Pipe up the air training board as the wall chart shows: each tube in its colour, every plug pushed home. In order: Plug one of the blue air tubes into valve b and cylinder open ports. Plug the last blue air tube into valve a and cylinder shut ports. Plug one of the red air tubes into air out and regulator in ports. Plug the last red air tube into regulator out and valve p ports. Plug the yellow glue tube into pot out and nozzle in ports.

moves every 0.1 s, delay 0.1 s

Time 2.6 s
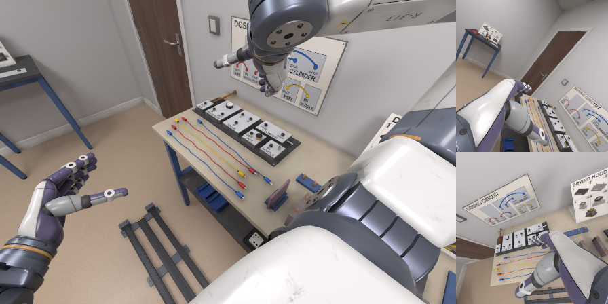C546 R508541351444556561583540539096t515488623i521606624m504606625r487607622l472604602e593505316 L438574307559520578577512438096t515512623i521394624m504394625r487393622l472396602e413626197 E457546

hold
Lm500502500
Li498500500m500519499r500511501l500502501
Li496500500m500544485r500542494l502524507
Li495500500m502554462r502563467l506554496
Lm502539457r503549448l507560467
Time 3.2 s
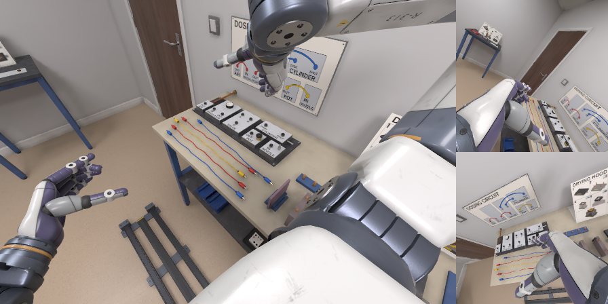C546 R508541351444556561583540539096t515488623i521606624m504606625r487607622l472604602e593505316 L438574307559520578577512438079t515512623i517394624m504441607r488440612l475426609e413626197 E457546

Li498500500m502516471l505536455
Ll501509467
Lm500501494r500500496l500499486
Lm500500495r500500498l500499496
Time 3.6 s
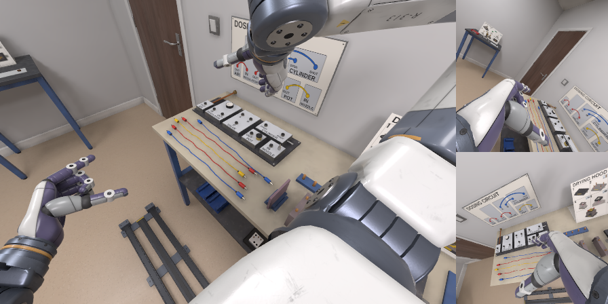C546 R508541351444556561583540539096t515488623i521606624m504606625r487607622l472604602e593505316 L438574307559520578577512438071t515512623i515395624m506457578r490461570l479462563e413626197 E457546

Rm500498500 Lr500499496l500499497
Ri498500500m500481499r500489501l500498501
Ri496500500m500456485r500458494l502476507
Ri495500500m502446462r502437467l506446496
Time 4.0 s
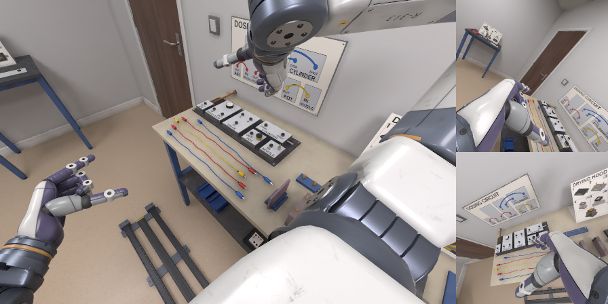C546 R508541351444556561583540539096t515488623i520606624m504592625r487598623l472602604e593505316 L438574307559520578577512438072t515512623i515394624m506457574r490460567l478461560e413626197 E457546

Rm502461457r503452448l507440467
Ri498500500m502484471l504464455
Rl501491467
Rm500499494l500501486
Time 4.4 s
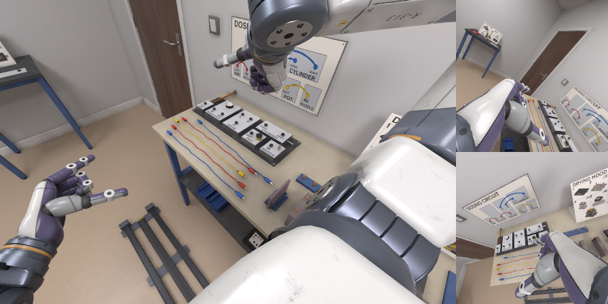C546 R508541351444556561583540539071t515488623i515605624m506544580r490540572l478537569e593505316 L438574307559520578577512438072t515512623i515394624m506457574r490460566l478461560e413626197 E457546

Rt500501500i500499500m500500495r500500495l501501494 Lt500499500i500501500
R500499500t500512501i500489501 L500499500t500488502i500511502
R500497500t500515501i500487501 L500497500t500487501i500513501
R500497500t500514501i500485501 L500496500t500486501i500515501
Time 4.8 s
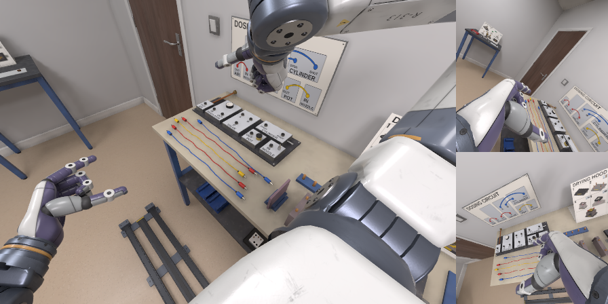C546 R508541351444556561583540539056t515498624i515595625m506543574r490540566l479539560e593505316 L438574307559520578577512438056t515502625i515405625m506457574r490460566l478461560e412626197 E457546

R500498500t500513500i500486500 L500498500t500489500i500512500
Rt500513500i500487500 Lt500489500i500512500
Rt500513500i500488500 Lt500488500i500511500
Rt500511500i500488500 Lt500490500i500512500
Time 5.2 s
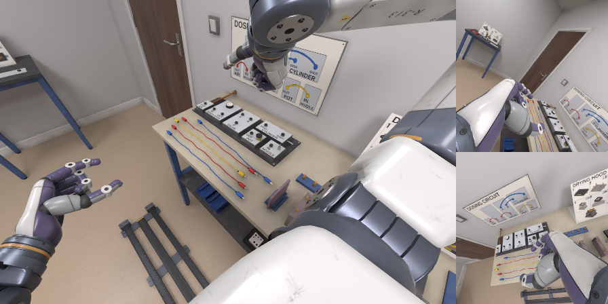C546 R508540351444556561583540539031t515515624i515578625m506543574r490540566l479539559e593505316 L438573307559520578577512438034t515488625i515421625m506457574r490460566l478461560e412626198 E457546

Rt500509500i500489500 Lt500491500i500512500
Rt500508500i500495500 Lt500491500i500505500
Rt500503500i500497500 Lt500498500i500502500
Rt500503500 Lt501491498i501513497m500500499r500500498l501500499
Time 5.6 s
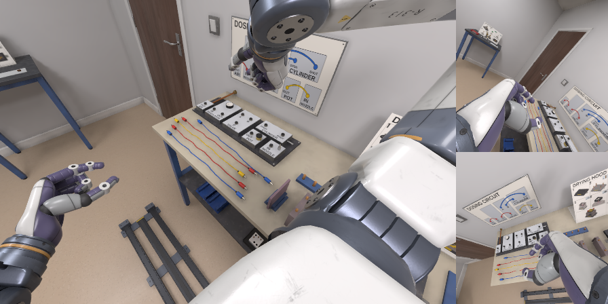C546 R508540351444556561583540539017t515524625i516569625m506543574r490540566l479539559e593505316 L438573307559520578577512438019t515478625i515430626m506457574r490460566l478461560e412626197 E457546

R500499500t500504499i500493499 L500499500t500496499i500505499m500499500r500500499l501500500
R500494500t500501500i499500500e500494500 L500494500t501484496i502513496m500500498r500500498l500500498e500494500
R500487500i500501500e500487500 L500487500t499500501i499495502m500500501r500500501l500500501e500487500
R500481500i500502500e500481500 L500481500t500497500i500503500m501500500r500499500l500500499e500481500
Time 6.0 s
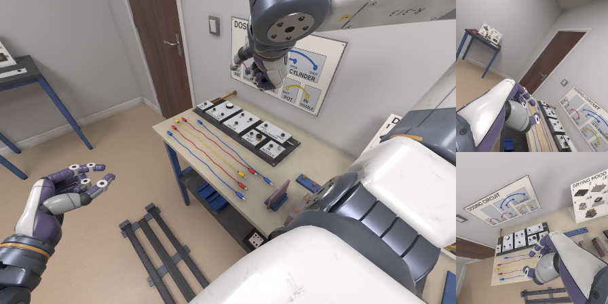C546 R508540351444556561583540539013t515526624i515566625m506543574r490540566l479539559e594505315 L438573307559520578577512438003t516467622i517441623m506457573r490460565l479461558e412626198 E457546

R500477500e500478499 L500477500t499507502i498492502m500500502r500500501l500500501e499478502
R500473500t500501500e500477498 L500473500e498477504
R500475500e500478499 L500475500e499477503
R500479500e500479500 L500478500t500501500e500479500
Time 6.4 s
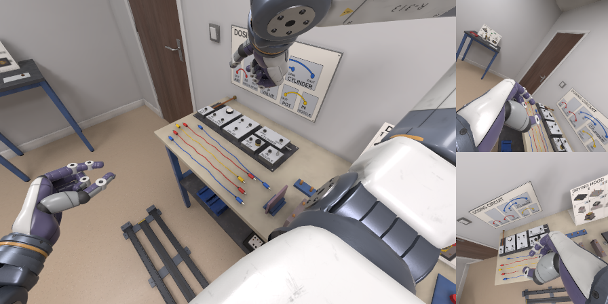C546 R508538351444556561583540539014t515526625i516567625m506543574r490540566l479539559e593504315 L438571307559520578577512438013t515474624i515433625m506457575r490460566l479461559e411625199 E457546

R500480500e500479501 L500480500e500479499
R500479500e500479500 L500479500e500479499
R500479500e500479500 L500479500e500479500
R500479500e500479500 L500479500e500479500
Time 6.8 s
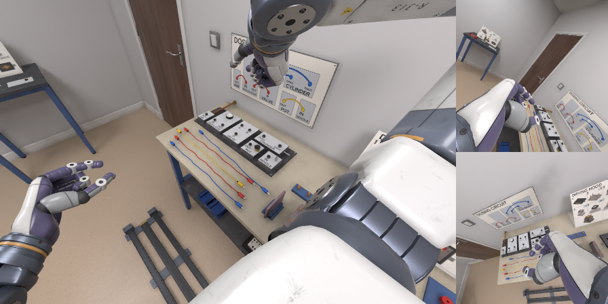C546 R508538351444556561583540539013t515527624i516567625m506543574r490540566l479539559e593504315 L438572307559520578577512438013t515473624i515433626m506457575r490460566l478461559e411625199 E457546

R500480500e500479500 L500479500e500479500
R500479500e500479500 L500479500e500479500
R500480500e500479500 L500480500e501480499
R500480500e500479500 L500480500e501479499
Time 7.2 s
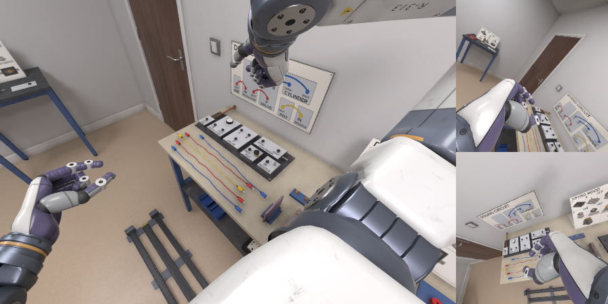C546 R508538351444556561583540539013t515527624i516567625m506543574r490540566l479539559e593504315 L438571307559520578577512438013t515473624i515433626m506457575r490460566l478461559e412625199 E457546

R500479500e500479500 L500479500e500479499
R500480500e500479501 L501480500e501479498
R500485500e500481502 L501485500e502481494
R500493500e500489502 L500493500e502489495
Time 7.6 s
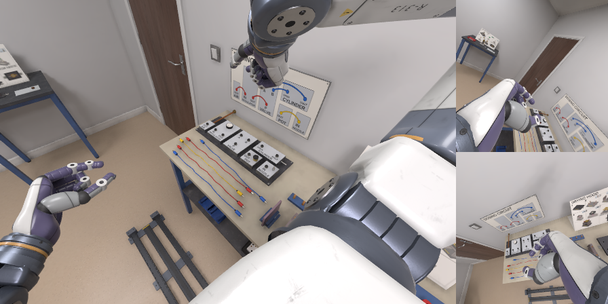C546 R508539351444556561583540539013t515527624i516567625m506543574r490540566l479539559e593505315 L439572307559520578577512438013t515473624i515433626m506457575r490460566l478461559e412626199 E457546

hold
hold
hold
hold
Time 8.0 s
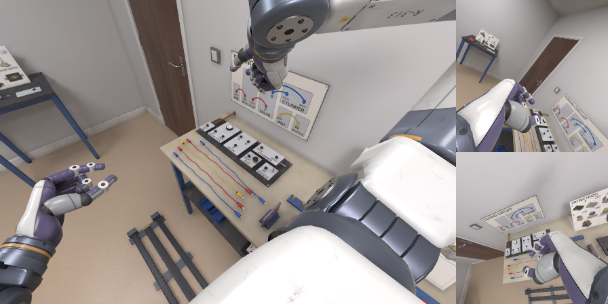C546 R508540351444556561583540539013t515527624i516567625m506543574r490540566l479539559e593505316 L438573307559520578577512438013t515473624i515433626m506457575r490460566l478461559e412626197 E457546

hold
hold
B502500496
R500500500 B506500490
B510500483
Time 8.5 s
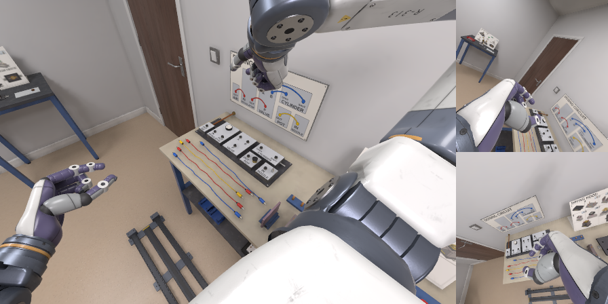C546 R508540351444556561583540539013t515527624i516567625m506543574r490540566l479539559e593505316 L438573307559520578577512438013t515473624i515433626m506457575r490460566l478461559e412626198 E457546

B514500476
B518501470
B522501464
B526501457
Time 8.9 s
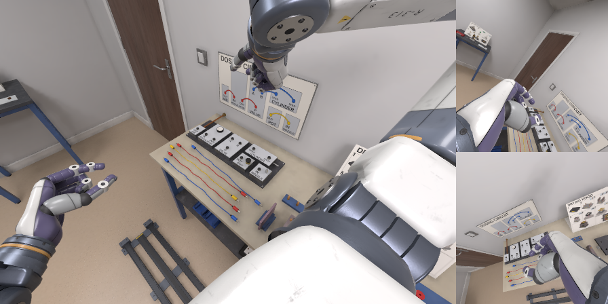C546 R508540351444556561583540539013t515527624i516567625m506543574r490540566l479539559e593505316 L438573307559520578577512438013t515473624i515433626m506457575r490460566l478461559e413626195 E457546

B530503451
B533505447
B538507442
B543510436
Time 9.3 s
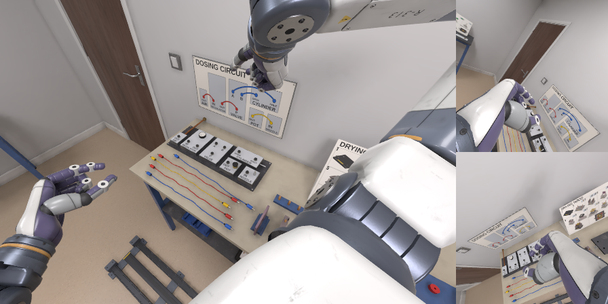C546 R508540351444556561583540540013t515527624i516567625m506543574r490540566l479539559e593505316 L438573307559520578577512438013t515473624i515433626m506457575r490460566l478461559e412626198 E457546

B546513432
B549516429
B551519426
B552523422
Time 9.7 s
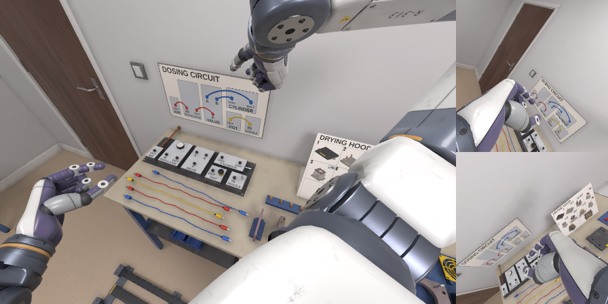C546 R508540351444556561583540540013t515527624i516567625m506543574r490540566l479539559e594505317 L438573307559520578577512438013t515473624i515433626m506457575r490460566l478461559e416626194 E457546

B553528420
B553533419
B553537417
B551540417
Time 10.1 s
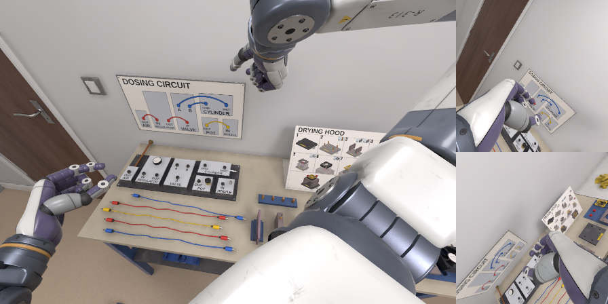C546 R508540351444556561583540540013t515527624i516567625m506543574r490540566l479539559e594505318 L438573307559520578577512438013t515473624i515433626m506457575r490460566l478461559e416626194 E457546

B548543417
B546546416
B541548418
B537550419
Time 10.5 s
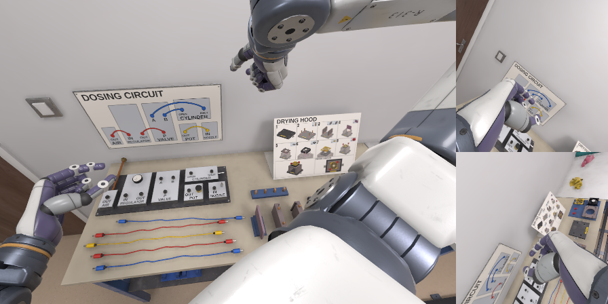C546 R508540351444556561583540540013t515527624i516567625m506543574r490540566l479539559e594505315 L438573307559520578577512438013t515473624i515433626m506457575r490460566l478461559e412626197 E457546

B532549422
B528549424
B523546428
B519544431
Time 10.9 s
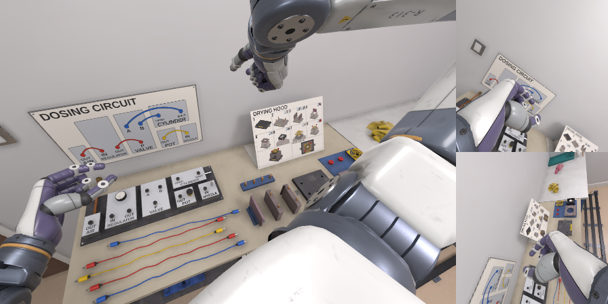C546 R508540351444556561583540540013t515527624i516567625m506543574r490540566l479539559e594505320 L438573307559520578577512438013t515473624i515433626m506457575r490460566l478461559e416626196 E457546

B515542434
B511539439
B508535444
B506531450
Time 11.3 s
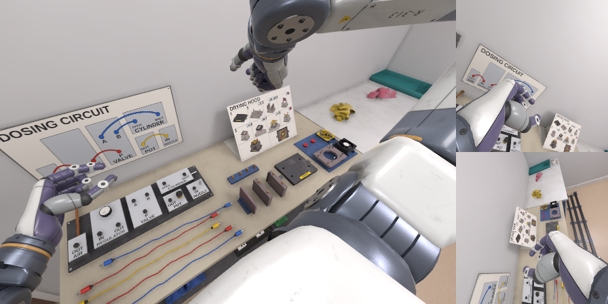C546 R508540351444556561583540540013t515527624i516567625m506543574r490540566l479539559e594505316 L438573307559520578577512438013t515473624i515433626m506457575r490460566l478461559e412626198 E457546

B505527455
B503523461
B501519467
B501515474
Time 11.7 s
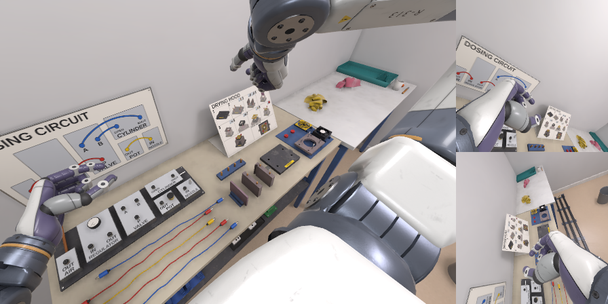C546 R508540351444556561583540539013t515527624i516567625m506543574r490540566l479539559e594505317 L438573307559520578577512438013t515473624i515433626m506457575r490460566l478461559e414626197 E457546

B501511479
B500508486
B499504494
hold
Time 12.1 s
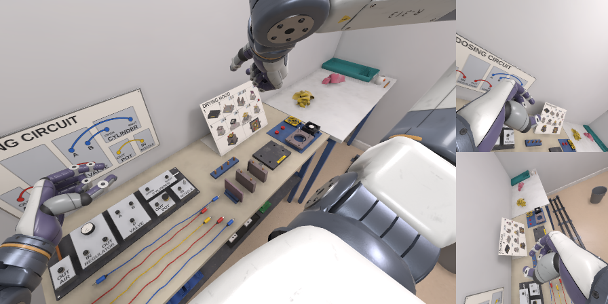C546 R508540351444556561583540539013t515527624i516567625m506543574r490540566l479539559e594505316 L438573307559520578577512438013t515473624i515433626m506457575r490460566l478461559e412626198 E457546

hold
hold
hold
hold
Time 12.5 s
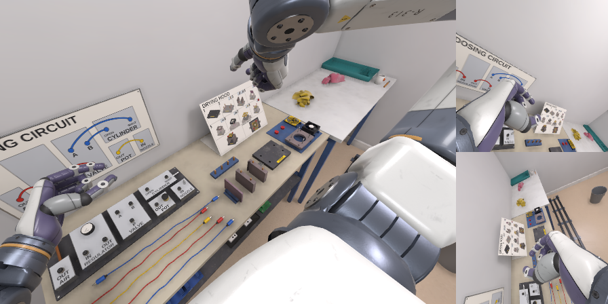C546 R508540351444556561583540539013t515527624i516567625m506543574r490540566l479539559e593505316 L438573307559520578577512438013t515473624i515433626m506457575r490460566l478461559e412626197 E457546

hold
E510502
E534507
E567514
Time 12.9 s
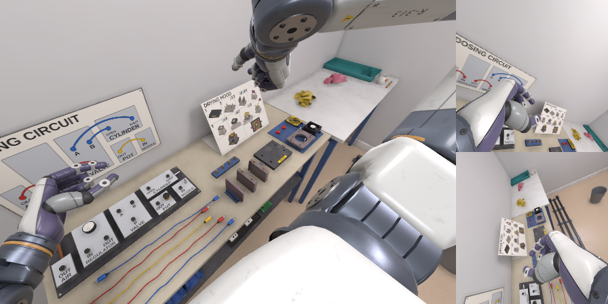C546 R511540351446556562584539538013t515527624i516567625m506543574r490540566l479539559e595504314 L440573309561520577576512436013t515473624i515433626m506457575r490460566l478461559e412626200 E458546

E598521
E617525
E620525
E604522
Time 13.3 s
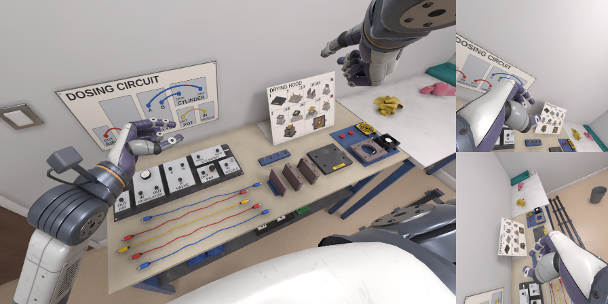C552 R565538334480556580592539495013t515527624i516567625m506543574r490540566l479539559e623503262 L483571329589520540538512408013t515473624i515433626m506457575r490460566l478461559e407624245 E485552

E574515
hold
hold
hold
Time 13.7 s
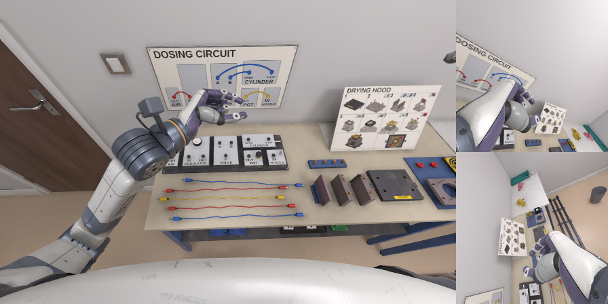C555 R589537316501556583587540472013t515527624i516567625m506543574r490540566l479539559e626502231 L507570331597520516514512402013t515473624i515433626m506457575r490460566l478461559e413623269 E500555

hold
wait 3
L500502502500500501500
L499510508501497505500
L497525519501494512500e506503498
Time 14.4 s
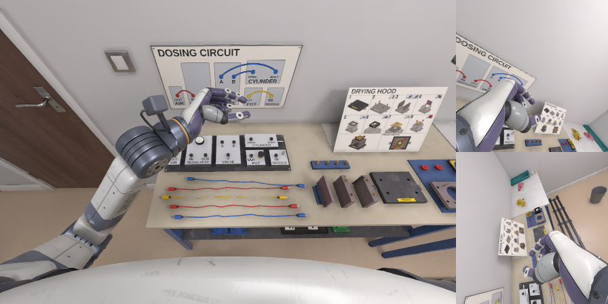C555 R589537315502556583587540472013t515527624i516567625m506543574r490540566l479539559e626502231 L508571332596522516514512402013t515473624i515433626m506457575r490460566l478461559e413623270 E500555

L494543531502490520500e510506497
L490561540502487529500e513507496
L484579543501486538500e516507495
L476592541499487547500e518508494
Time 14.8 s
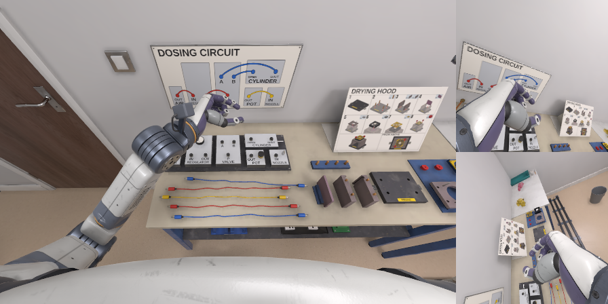C555 R589537315502556583587539471013t515527624i516567625m506543574r490540566l479539559e626502231 L505588344585545528522519404013t515473624i515433626m506457575r490460566l478461559e417624269 E500555

L468600533496489554500e521509494
L460600521493491558500e523509493
L455594507490494560500e523508492
L454582495487497559500e522507492
